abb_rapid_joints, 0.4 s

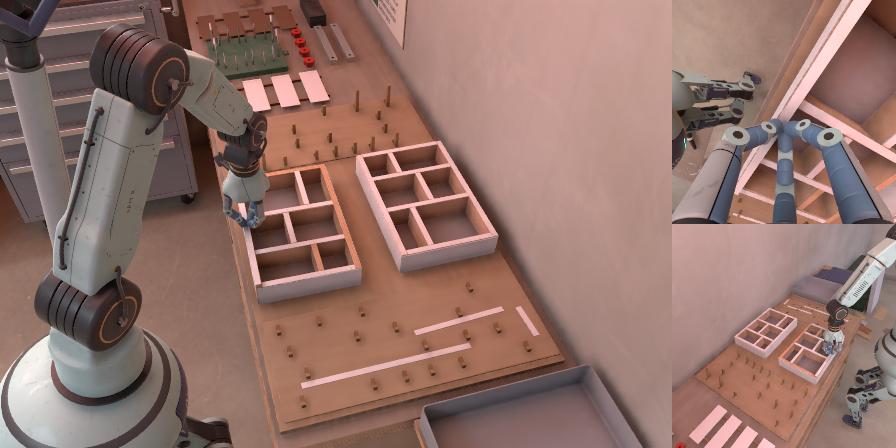R joints -47 19 121 -5 37 51, 253 302 91, -6 1 -100, 100 -2 -6, 1, tips 0 -10 147, 6 5 146, -6 5 146. Torso joints 274. Base. Camera 197 -683 1079, 17 67 -72, 97 -25 0
MoveAbsJ [-46.7,19.2,120.5,-4.9,36.6,51.4], vmax, fine, tool0;
g_MoveTo 1.2;
Set_thumb [0.0,-10.0,147.4];
Set_index [6.0,5.3,145.5];
Set_middle [-5.7,5.3,145.8];
Set_torso [274.2];
Set_base [0.0,0.0,0.0];

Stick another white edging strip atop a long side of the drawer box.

MoveAbsJ [-46.0,21.4,119.9,-3.8,35.8,50.0], vmax, fine, tool0;
g_MoveTo 0.0;
Set_thumb [0.0,-5.0,144.3];
Set_index [3.3,2.4,143.8];
Set_middle [-2.9,1.4,144.1];
Set_base [0.1,0.1,0.0];
